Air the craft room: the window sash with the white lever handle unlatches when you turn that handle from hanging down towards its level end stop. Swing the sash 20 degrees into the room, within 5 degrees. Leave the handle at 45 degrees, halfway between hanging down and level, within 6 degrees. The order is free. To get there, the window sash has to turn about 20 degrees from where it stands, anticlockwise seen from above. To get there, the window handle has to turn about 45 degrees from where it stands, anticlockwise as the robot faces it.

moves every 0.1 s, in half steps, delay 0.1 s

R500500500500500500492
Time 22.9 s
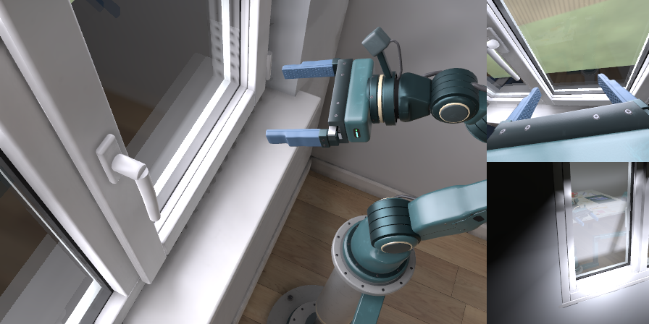C559 R510627351408533521522502597110

R492502494502498501500
R479504488502494504474
R461506475503488507500
R449508458503482510476
R441512445503478512500
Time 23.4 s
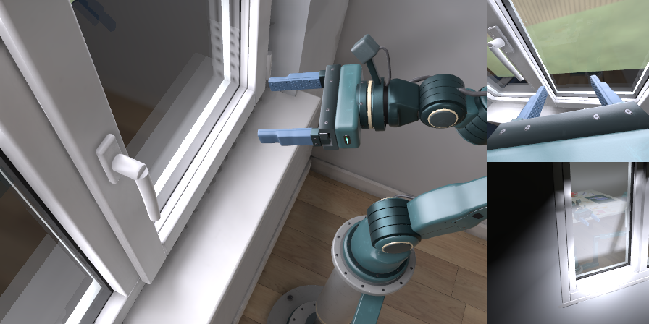C559 R505627348406529516517501599074

R439518431504474515477
R441520421504470515500
R449520414501470516494
R460520415499472514500
R471520420498474513500
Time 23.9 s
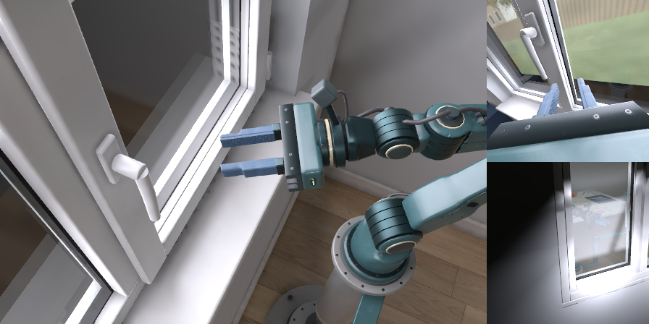C559 R489633327402516491491499600036

R482516436497478510500
R489514450497482508500
R494510464496488505500
R499506477498494503500
R499502487
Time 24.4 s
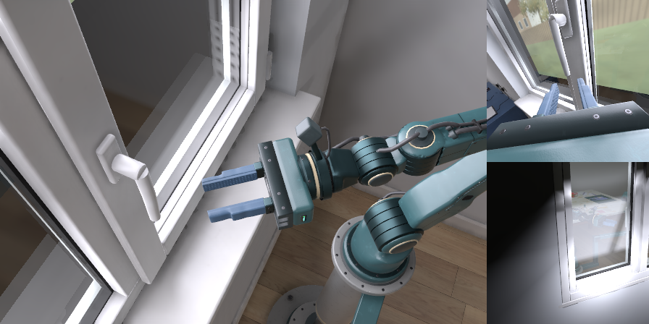C559 R486636315403509478478500597036

hold
R500500500500498500500
hold
hold
hold
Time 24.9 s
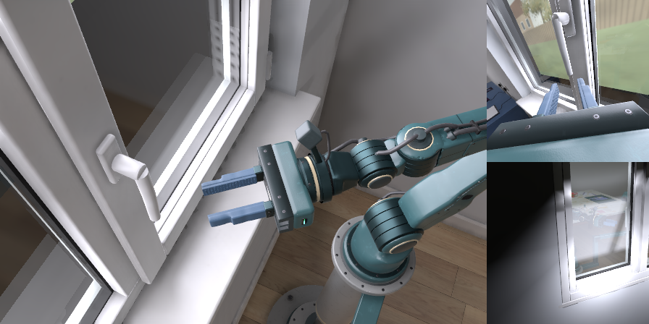C559 R486636315403509477477500597036

R487500498498502506500
R474498496498502513500
R457498491495504521500
R444496492494504525500
R435494488495504524500
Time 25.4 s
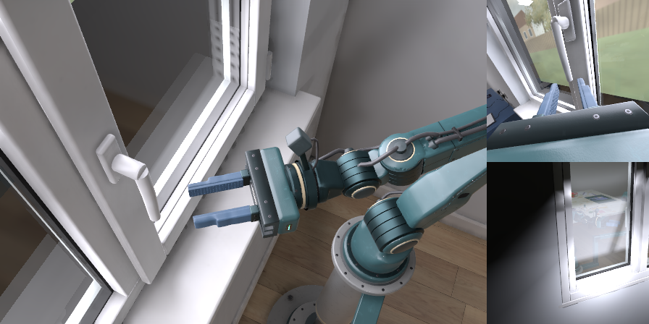C559 R479635314402496479479500598036

R434492489496502519500
R444492489496502512500
R456494493
R473494493500500503500
R482498497
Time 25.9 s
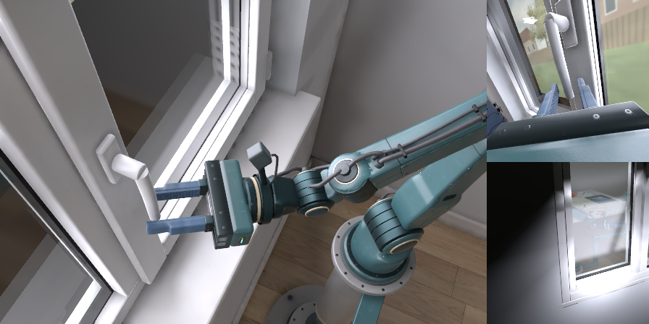C559 R466634311403486481480500598036

R492498497
hold
R500500500
R500502500500500500464
hold
R500500500
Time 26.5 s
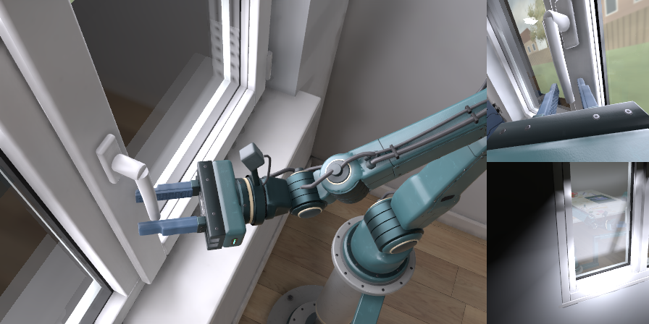C559 R465633311403486480480500598036

hold
hold
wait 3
R504500508508502496500
R507500515516504492500
R512500528527508490500
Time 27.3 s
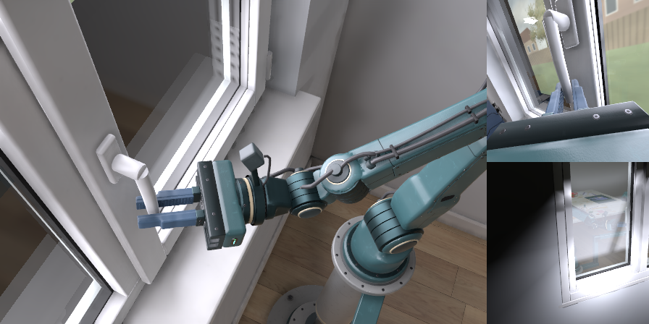C559 R465634311403487480480499598017

R515498541535510488500
R519496548541510488500
R520492551540510489500
R520488551541510490500
R520484551541510490500
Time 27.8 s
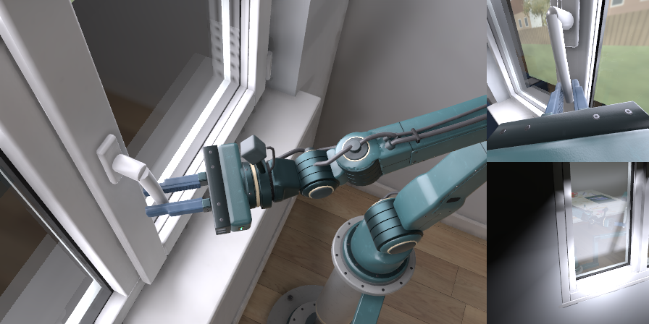C559 R467634317402505483482474595017

R518480550541510490500
R519476548540508492500
R518472547540508492500
R516468546542506493500
R516466543541504495500
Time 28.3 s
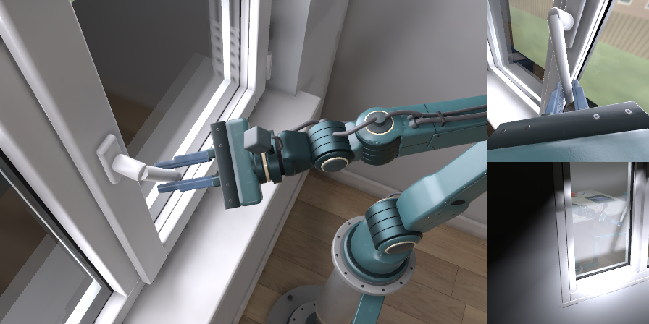C559 R471631324403520490481447582018

R515462541541504495500
R514458539541504495500
R513454537539502494500
R513450534541500495500
R511448530541500495500
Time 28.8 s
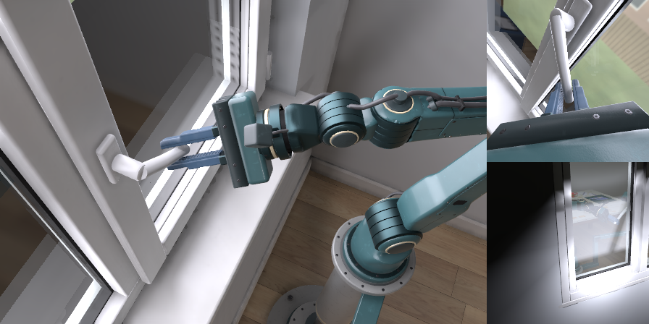C559 R474626330405533498473426562018

R509446526539498494500
R506444522539496494500
R503440520538494495500
R501440516538494495500
R500444510531494498500
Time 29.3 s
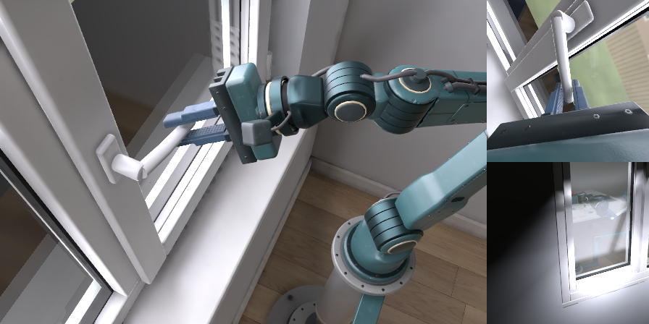C559 R476618334410543507462414535018

R496454505524494500500
R496462502
hold
R494474501504496508500
hold
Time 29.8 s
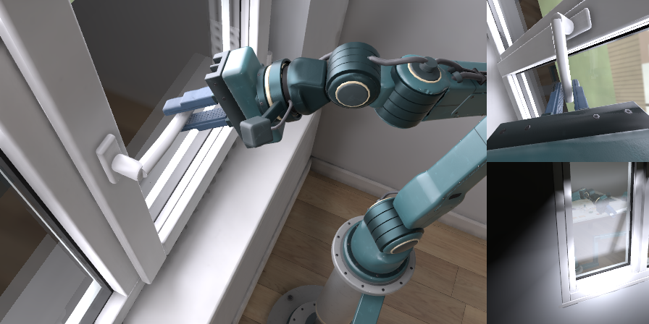C559 R476614335412546511457413523018

hold
hold
R508476496501494508500
R524476490501488508500
R556484481498484513500
R579492476491482516500
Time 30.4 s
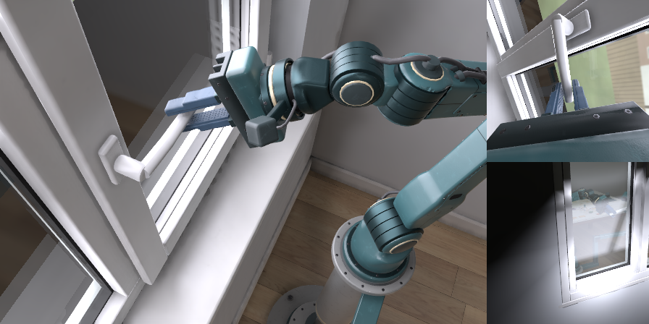C559 R479614334411545507458412522018

R593506473483484517500
R589522475474488516500
R574538477466492513500
R558554478461496506500
R543562474458498500500
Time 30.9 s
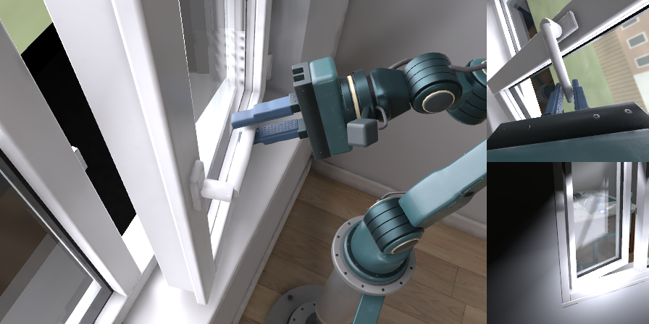C559 R500615329404528490471411535019

R534560473460498498500
R525558469460496498500
R519554467461494496500
R512546467466492495500
R505538469472492495500
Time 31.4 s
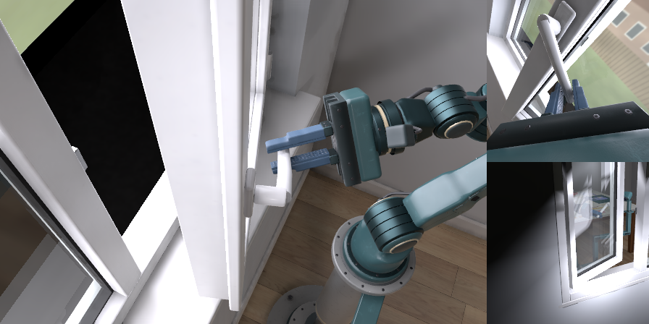C559 R508624324404518480473426562018

R500532473479494495500
R499528474484494496500
hold
hold
hold
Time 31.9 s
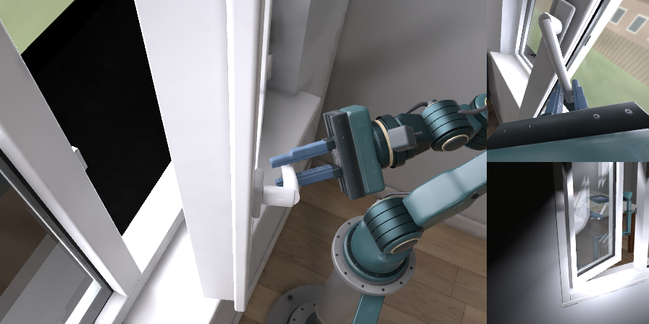C559 R508627322404514476473435571018

R499510492507496493500
R500504500515496493518
R500502500512496494500
R499502502
hold
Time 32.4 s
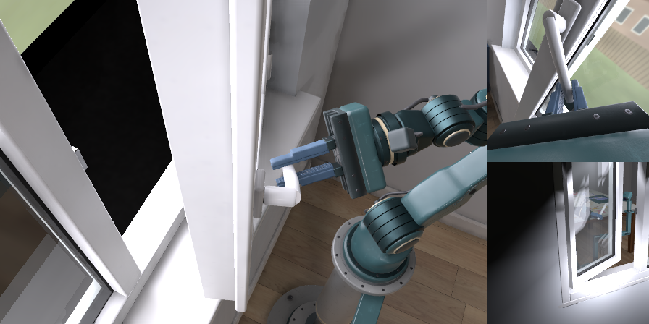C559 R509627322405519475469431565017

hold
hold
R503500500502500501500
R518496503500500503500
R537490510499500504515
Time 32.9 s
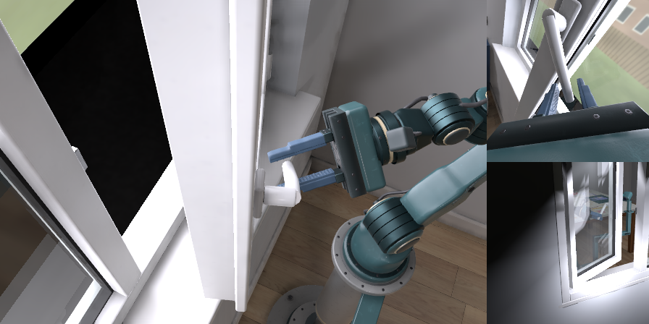C559 R509627322405519475469430565035

R563482516495496506500
R579478520494494508531
R578478519495492511500
R559482513496494509511
R539488508498496506500
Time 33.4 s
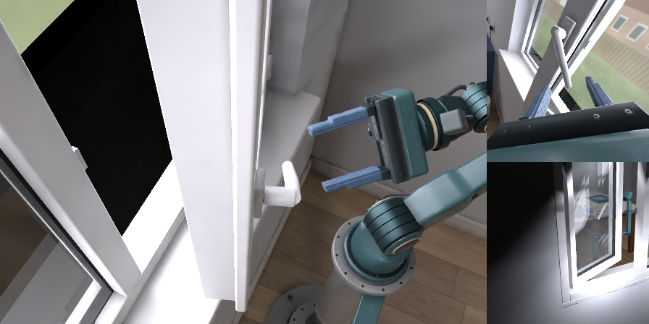C559 R525622326405511471472431566069

R521494505498498503500
R508498503
hold
hold
hold
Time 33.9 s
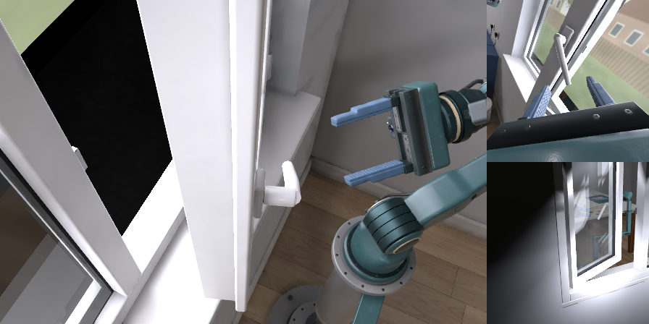C559 R530621327405508469472431567069

hold
hold
hold
hold
hold
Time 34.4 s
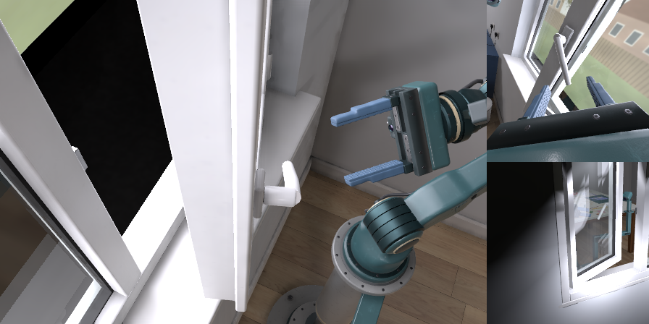C559 R530621327405508469472431567069

hold
hold
hold
hold
hold
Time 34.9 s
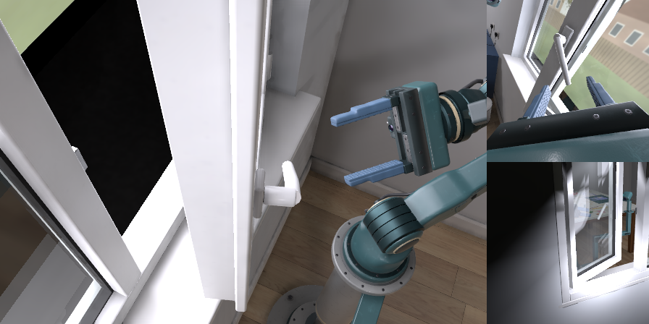C559 R530621327405508469472431567069

done
